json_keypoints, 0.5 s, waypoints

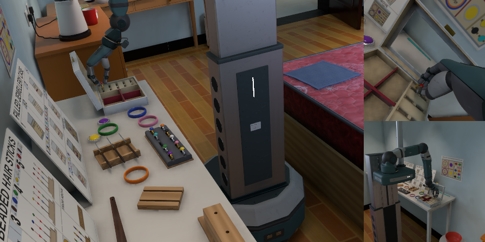R 40 538 68, 0 3 -100, -1 100 3, 7, tips 15 37 124, 24 59 125, 7 59 125. Base. Camera -1425 618 615, 85 -22 -47, -31 -94 -14
{"arm": {"points": [40.4, 534.8, 188.4, 40.4, 524.5, 68.1, 40.2, 551.5, 68.8], "thumb": [15.1, 36.6, 124.3], "index": [23.9, 58.6, 125.0], "middle": [6.7, 58.5, 125.1]}, "base": [0.0, 0.0, 0.000]}

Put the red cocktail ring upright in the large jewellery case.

{"arm": {"points": [40.6, 534.3, 166.2, 40.7, 527.8, 45.9, 40.5, 547.8, 46.5], "thumb": [14.5, 40.1, 123.4], "index": [22.9, 57.7, 125.0], "middle": [6.6, 55.5, 124.2]}, "base": [-0.1, 0.0, 0.000]}
